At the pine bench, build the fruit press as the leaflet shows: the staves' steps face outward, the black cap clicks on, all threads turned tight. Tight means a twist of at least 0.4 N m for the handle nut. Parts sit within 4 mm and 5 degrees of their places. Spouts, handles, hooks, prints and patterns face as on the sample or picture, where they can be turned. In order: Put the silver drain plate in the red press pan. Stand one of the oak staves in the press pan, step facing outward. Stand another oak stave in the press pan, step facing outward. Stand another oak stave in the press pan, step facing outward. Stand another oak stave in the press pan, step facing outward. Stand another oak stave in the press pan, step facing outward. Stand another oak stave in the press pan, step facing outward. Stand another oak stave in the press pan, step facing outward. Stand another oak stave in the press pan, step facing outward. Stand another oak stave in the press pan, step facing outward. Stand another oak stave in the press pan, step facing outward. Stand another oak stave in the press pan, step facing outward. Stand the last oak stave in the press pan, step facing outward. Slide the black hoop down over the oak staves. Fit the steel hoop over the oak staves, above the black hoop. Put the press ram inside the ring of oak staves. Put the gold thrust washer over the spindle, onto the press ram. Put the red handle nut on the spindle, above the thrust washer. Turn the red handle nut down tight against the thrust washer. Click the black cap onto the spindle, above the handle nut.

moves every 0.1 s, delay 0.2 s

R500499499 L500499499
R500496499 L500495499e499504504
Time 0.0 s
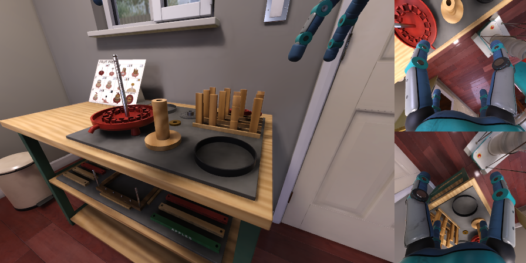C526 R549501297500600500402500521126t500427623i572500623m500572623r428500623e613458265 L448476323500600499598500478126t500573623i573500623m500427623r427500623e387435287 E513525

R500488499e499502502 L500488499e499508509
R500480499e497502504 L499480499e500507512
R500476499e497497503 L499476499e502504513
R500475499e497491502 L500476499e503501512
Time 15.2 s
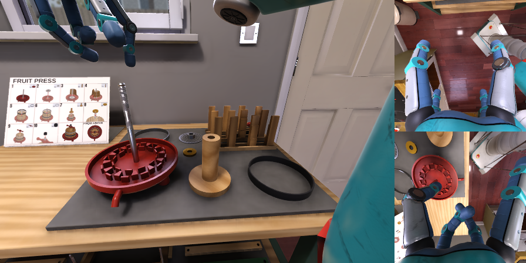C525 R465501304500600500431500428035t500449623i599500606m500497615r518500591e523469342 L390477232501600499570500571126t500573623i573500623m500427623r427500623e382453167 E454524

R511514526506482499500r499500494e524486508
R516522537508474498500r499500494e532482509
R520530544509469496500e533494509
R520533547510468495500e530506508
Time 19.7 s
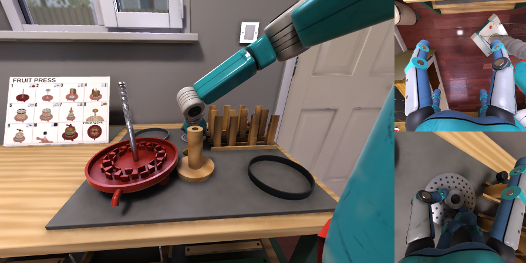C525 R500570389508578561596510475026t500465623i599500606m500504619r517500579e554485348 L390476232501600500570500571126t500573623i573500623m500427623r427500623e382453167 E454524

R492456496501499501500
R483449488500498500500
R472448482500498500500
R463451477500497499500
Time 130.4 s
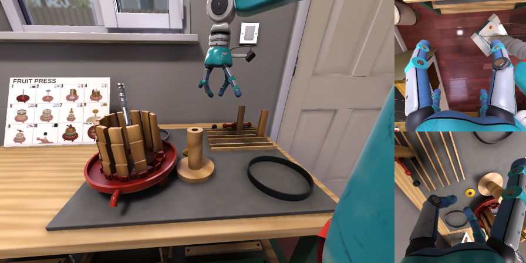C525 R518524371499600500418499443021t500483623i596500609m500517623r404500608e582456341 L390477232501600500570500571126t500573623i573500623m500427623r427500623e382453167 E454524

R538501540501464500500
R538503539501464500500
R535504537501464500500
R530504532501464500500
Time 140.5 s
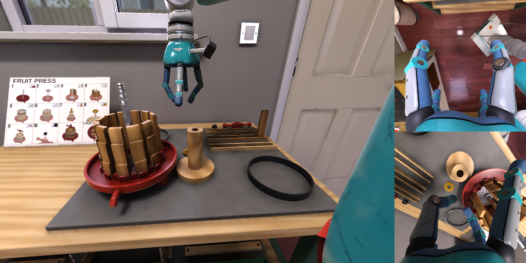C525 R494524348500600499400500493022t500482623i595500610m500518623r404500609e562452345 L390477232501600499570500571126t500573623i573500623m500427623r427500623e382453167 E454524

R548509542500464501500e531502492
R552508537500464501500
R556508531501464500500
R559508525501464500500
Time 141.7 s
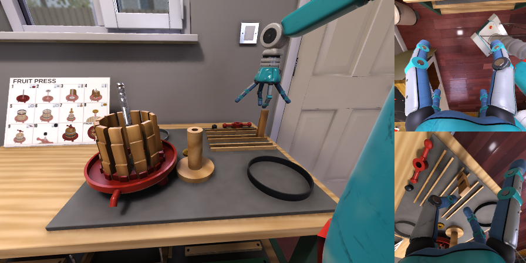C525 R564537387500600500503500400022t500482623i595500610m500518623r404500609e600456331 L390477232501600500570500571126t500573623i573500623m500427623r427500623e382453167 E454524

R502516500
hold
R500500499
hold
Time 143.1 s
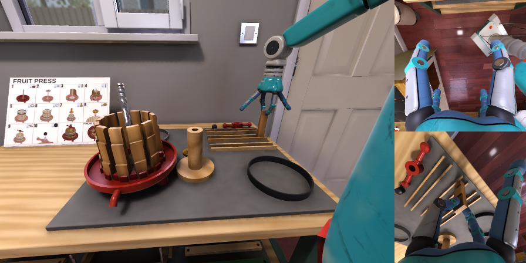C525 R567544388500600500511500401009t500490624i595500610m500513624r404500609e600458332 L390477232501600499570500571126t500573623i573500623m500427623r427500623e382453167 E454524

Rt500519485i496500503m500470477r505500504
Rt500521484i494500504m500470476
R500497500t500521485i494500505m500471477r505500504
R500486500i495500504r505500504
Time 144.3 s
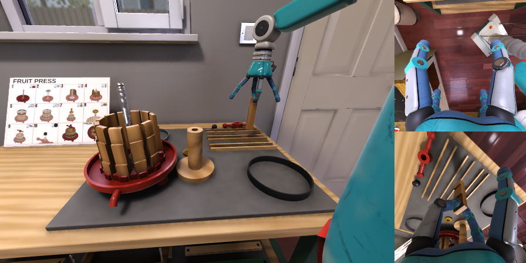C525 R551532385496600496484496401005t500492622i581500619m500510623r416500618e596456333 L390477232501600499570500571126t500573623i573500623m500427623r427500623e382453167 E454524

R442493483494528502500i497500501r503500501
R444493477493528502500e473498511
R447493471493528502500r503500502
R451493465492528501500
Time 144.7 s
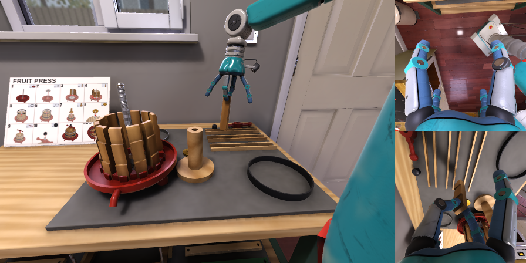C525 R525529379491599491445488417005t500492622i576500621m500510623r421500620e584457340 L390477232501600499570500571126t500573623i573500623m500427623r427500623e382453167 E454524

R455493460492528500500
R456493458492528500500
R457493457492527499500r499500499e477494504
R460494458491526499500e474492503
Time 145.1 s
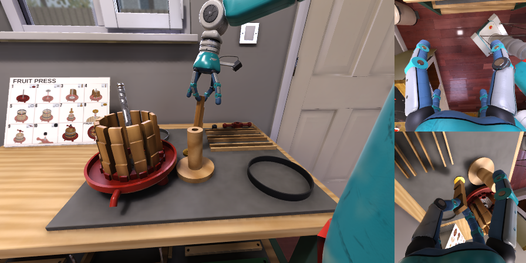C525 R502527364485598485417479449005t500492622i576500621m500510623r423500622e575456343 L390477232501600499570500571126t500573623i573500623m500427623r427500623e382453167 E454524

R464496463492524498500e475496503
R473505472495516499500m500470477r501500500e478501503
R483512483497508500500
R493509492
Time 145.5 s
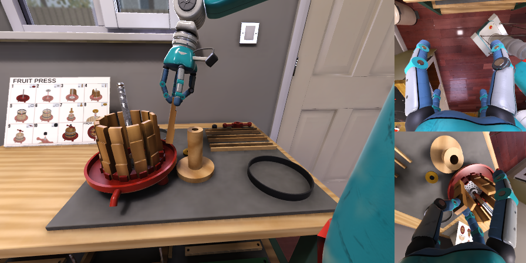C525 R484525347480596481404477487005t500492622i576500621m500510623r422500621e564454345 L390477232501600499570500571126t500573623i573500623m500427623r427500623e382453167 E454524

R499502498500501500500
R501499500
hold
hold
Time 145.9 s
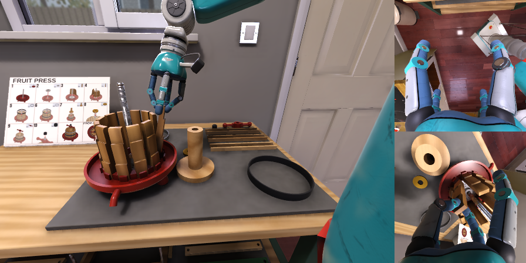C525 R479529342479596480403477494005t500492622i576500621m500510623r424500622e560455345 L390477232501600499570500571126t500573623i573500623m500427623r427500623e382453167 E454524

hold
R502502499
R503506499501499501500
R503505500
R502502500
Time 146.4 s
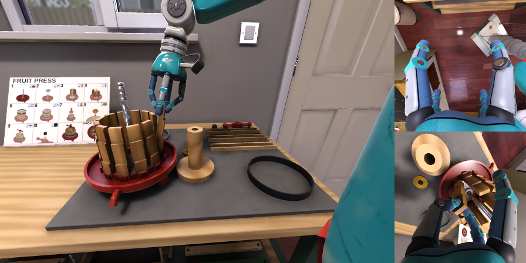C525 R479529342479596480403477494005t500492622i576500621m500510623r424500622e560455346 L390477232501600499570500571126t500573623i573500623m500427623r427500623e382453167 E454524

R502500501
R503500502
R502499501501500499500
R500499500502500498500
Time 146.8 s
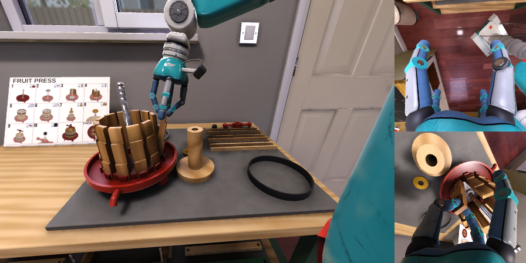C525 R480531342478596481403477493005t500492622i576500621m500510623r424500622e560456346 L390477232501600499570500571126t500573623i573500623m500427623r427500623e382453167 E454524

R497499496504500496500
R495499493505500494500
R493499491507500493500
R491500490508500492500
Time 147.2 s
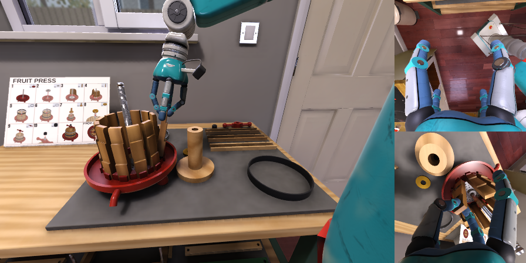C525 R480532342481597484402480493005t500492622i576500621m500510623r424500622e559455346 L390477232501600499570500571126t500573623i573500623m500427623r427500623e382453167 E454524

R490501489508500491500
R490501490507500491500
R493502492506500494500
R496503494504500497500
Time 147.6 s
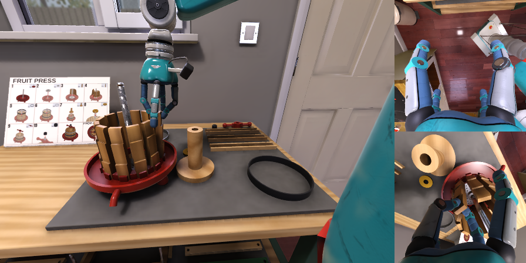C525 R476532339493600495401493491005t500492622i576500621m500510623r424500622e548453345 L390477232501600499570500571126t500573623i573500623m500427623r427500623e382453167 E454524

R498503496
R499503499
hold
R501500499
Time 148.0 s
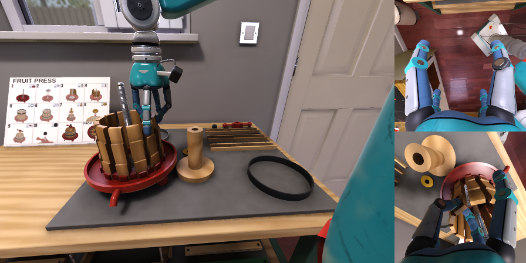C525 R474534336499600501400499491005t500492622i576500621m500510623r424500622e541453344 L390477232501600499570500571126t500573623i573500623m500427623r427500623e382453167 E454524

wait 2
Rt500515490m500476483r501500500
Rt500505497m500491495r501500500
Rt500499500m500501500r499500500
Rt500498500m500502500r499500500
Rt500497500m500503500
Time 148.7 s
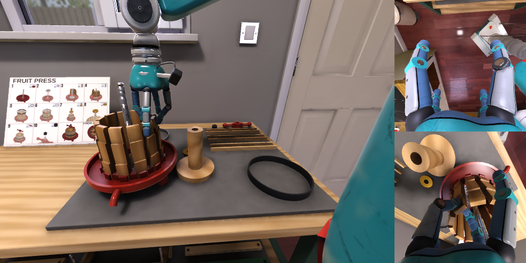C525 R474535336499600500400499491007t500491623i576500621m500511623r425500622e541453344 L390477232501600499570500571126t500573623i573500623m500427623r427500623e382453167 E454524

Rt500496500m500504500
Rt500494500i510500495m500505500r491500495
Ri512500494m500504500r487500493
Ri512500493r486500492
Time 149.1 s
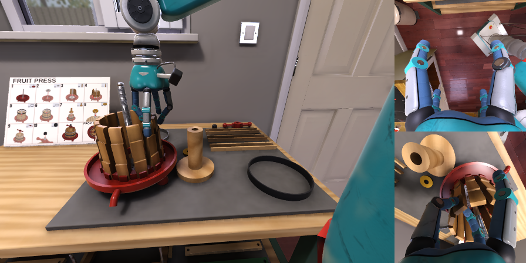C525 R474535336499600500400499491014t500487623i576500621m500514623r424500622e541453344 L390477232501600499570500571126t500573623i573500623m500427623r427500623e382453167 E454524

Ri511500492r489500492
R501496500i508500494
R502487500i508500494r495500495
R504478499r493500494e506487497
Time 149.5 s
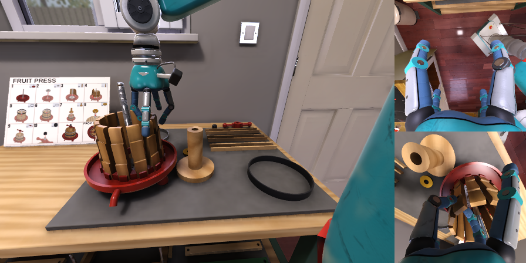C525 R474535336499600500400499491021t500483623i590500614m500518623r409500613e541453344 L390477232501600499570500571126t500573623i573500623m500427623r427500623e382453167 E454524

R510477499
R517480498
R524487496r498500498
R525494494
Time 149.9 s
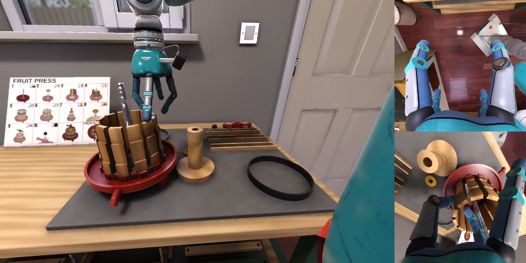C525 R477527336499600501400499491021t500483623i596500609m500518623r404500609e545449343 L390477232501600500570500571126t500573623i573500623m500427623r427500623e382453167 E454524

R516498496500500499500
R506499498
hold
hold
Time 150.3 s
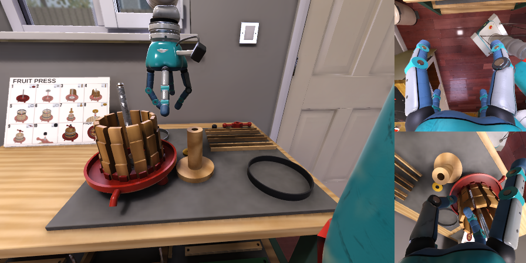C525 R485525335499600501400499491021t500483623i596500609m500518623r404500608e553447343 L390477232501600499570500571126t500573623i573500623m500427623r427500623e382453167 E454524

Rt500499500
Rt500492503i497500502m500508503r503500503
Rt500474506i490500508m500526506r511500509
Rt500459504i482500512m500544503r519500513
Rt500453498i481500511m500547498r521500513
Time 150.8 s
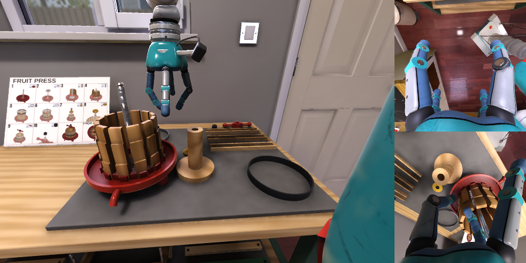C525 R485525335500600500400500491028t500479624i594500611m500521624r404500609e553447343 L390477232501600499570500571126t500573623i573500623m500427623r427500623e382453167 E454524

Rt500467495i486500507m500535495r516500508
Rt500482495i494500502m500519495
Ri500500499
Ri502500498
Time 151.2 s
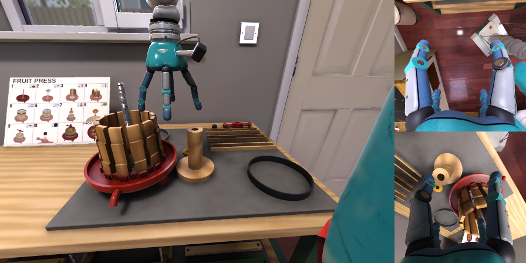C525 R485525335500600500400500491124t500431625i571500625m500568625r425500623e553447343 L390477232501600499570500571126t500573623i573500623m500427623r427500623e382453167 E454524

R502497500t500504499i499500497m500497499r504500500
R508491501500499500500t500512499i492500497m500488499r512500500
R517487503500495500500t500512500r512500500
R529494505500484500500t500511499i495500497m500490499r511500499
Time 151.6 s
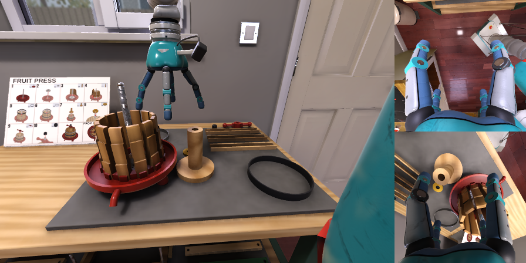C525 R486524335500600500400500491126t500430624i568500626m500570624r430500623e554447343 L390477232501600499570500571126t500573623i573500623m500427623r427500623e382453167 E454524

R539505507500473500500t500507500i492500499m500489500r511500500
R549513509500469500500t500505500i489500500m500488500r511500500e547507494
R556517511500468500500t500505500i488500500m500487500r512500500e553507489
R559519511500468500500t500506500i489500500m500488500r512500500
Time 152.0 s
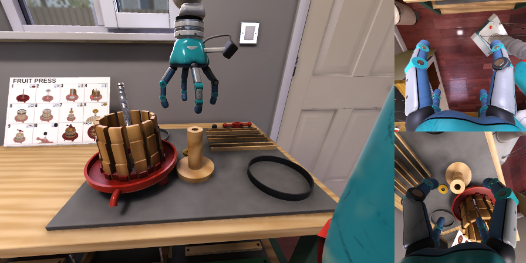C525 R499524338500600500407500463099t500443623i558500623m500556623r444500623e566447342 L390477232501600499570500571126t500573623i573500623m500427623r427500623e382453167 E454524

R558519510500468500500t500507500i489500500m500488500r512500500
R558519510500468500500t500508500i488500500m500488500r512500500
R555520510500468499500t500508500i488500500m500488500r512500500
R549523509501470499500t500508500i488500500m500488500r512500500
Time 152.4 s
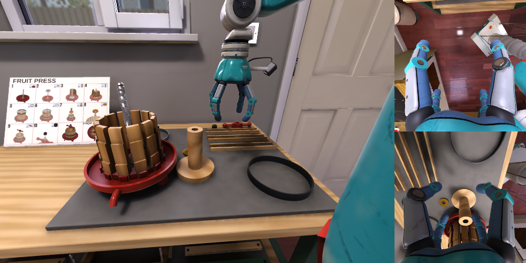C525 R524533342499600500435499424078t500450623i544500623m500542623r458500623e589451336 L390477232501600499570500571126t500573623i573500623m500427623r427500623e382453167 E454524

R539528508501475500500t500510500i488500500m500488500r512500500
R526538506500484500500t500512500i489500500m500495500r505500500
R515547504500492499500t500512500i494500500m500495500r506500500
R506544502t500512500i495500500m500497500
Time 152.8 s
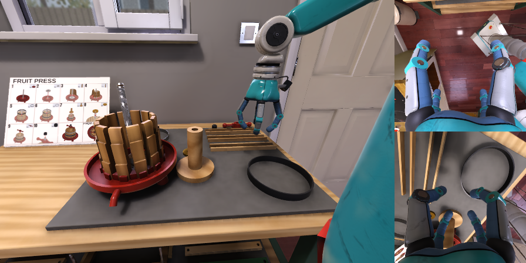C525 R544544346499600500470500405055t500461623i531500624m500529623r471500623e604454327 L390477232501600500570500571126t500573623i573500623m500427623r427500623e382453167 E454524

R502534500501499500500t500503499i493500498m500492498r508500498
R500517499t500512495i478500491m500478491r521500491
R500504499t500502499i497500499m500497499r503500499
Rt500511497i489500495m500490495r511500495
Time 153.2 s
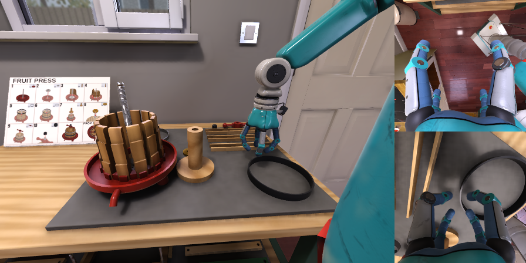C525 R547562346500600500475500403038t500472623i523500623m500523622r477500623e598458332 L390477232501600499570500571126t500573623i573500623m500427623r427500623e382453167 E454524

Rt500498503i511500504m500511504r489500504
hold
Rm500510504
R500498500
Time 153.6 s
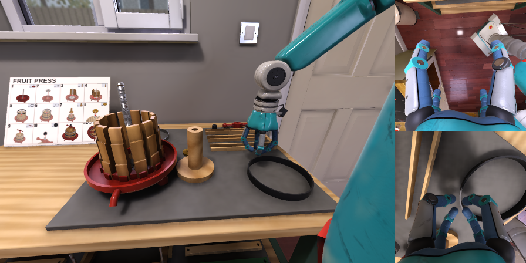C525 R547562346500600500475500403025t500478622i517500620m500517620r483500620e598459333 L390477232501600500570500571126t500573623i573500623m500427623r427500623e382453167 E454524

hold
hold
R500499500
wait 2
Li501500499r499500499
Li507500497r493500497
